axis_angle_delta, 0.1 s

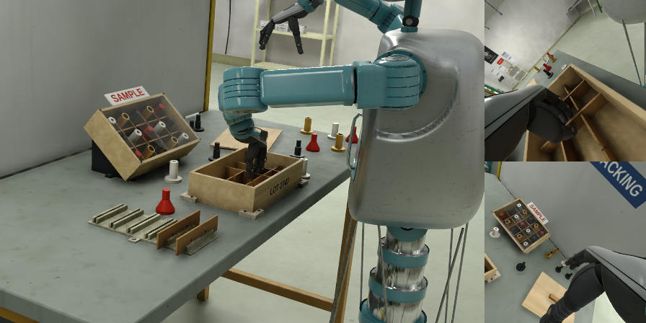R 452 -350 348, 0 0 -100, 100 0 0, 96, tips 15 -12 123, 21 106 124, 4 106 125. L 424 -53 49, 2 -3 -100, 17 99 -3, 15, tips 15 -32 125, 24 -61 125, 7 -62 125. Base. Camera -40 1622 628, 27 -91 -30, -95 -31 8

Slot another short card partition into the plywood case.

right position: 0.0 0.0 0.0
left position: 0.1 0.9 2.1; rotation: 0.00 0.00 1.00 1.0; gripper: 1.5; thumb: 0.0 0.0 0.0; index: 0.0 0.0 0.0; middle: 0.0 0.0 0.0
